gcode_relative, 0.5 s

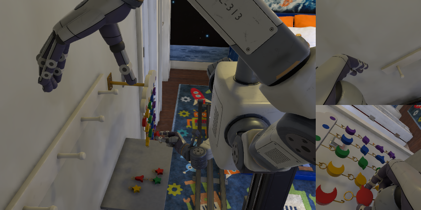R 312 -258 311, 97 -25 2, -24 -95 -22, 18, tips 15 23 124, 15 65 126, 7 45 63, -10 42 56, -22 42 51. L 414 369 921, 0 0 -100, -100 0 0, 96, tips 15 12 123, 21 -106 124, 4 -106 125, -13 -107 122, -28 -104 102. Base. Camera 310 763 1120, 1 -85 -53, -100 -1 0

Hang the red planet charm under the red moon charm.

T1 G91 G1 X34.2 Y-6.1 Z0.2 A-0.7 B-0.1 C1.2 S2.2
